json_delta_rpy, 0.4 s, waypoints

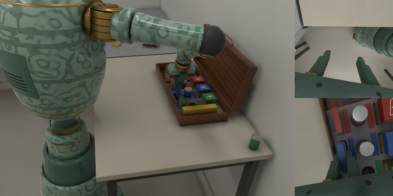R 395 -330 892, 18 19 -97, 70 -71 -1, 13. L 335 227 1003, 1 0 -100, -85 -53 -1, 60. Base. Camera -564 -796 1537, 69 45 -56, 56 -83 1

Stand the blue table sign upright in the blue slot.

{"right": {"position": {"x": -0.1, "y": 0.2, "z": -8.6}, "rotation": {"roll": 0.0, "pitch": -0.2, "yaw": 0.0}, "grip": 0.00}, "left": {"position": {"x": -0.2, "y": 0.0, "z": 0.5}}, "base": {"forward": 0.0, "left": -0.1, "turn_left": 0.0}}
